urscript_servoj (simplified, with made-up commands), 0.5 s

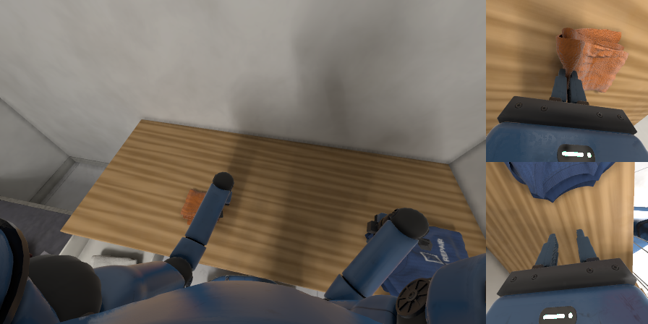R joints 43 -7 126 -1 -106 -116, 320 -446 994, 13 -15 -98, -94 28 -17, 38. L joints -18 6 89 -12 -97 11, 457 140 875, 2 22 -98, 10 97 22, 9. Torso joints 796. Base. Head 3 54. Camera 103 3 1712, 58 3 -81, 5 -100 0
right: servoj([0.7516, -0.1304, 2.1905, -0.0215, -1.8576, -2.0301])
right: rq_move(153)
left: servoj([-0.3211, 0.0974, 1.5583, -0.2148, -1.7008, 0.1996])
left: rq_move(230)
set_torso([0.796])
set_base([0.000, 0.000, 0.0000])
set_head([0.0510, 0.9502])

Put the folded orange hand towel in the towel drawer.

left: servoj([-0.3076, 0.0936, 1.5967, -0.2004, -1.7263, 0.1807])
left: rq_move(242)
set_base([0.000, 0.000, 0.0001])
set_head([0.0495, 0.9500])
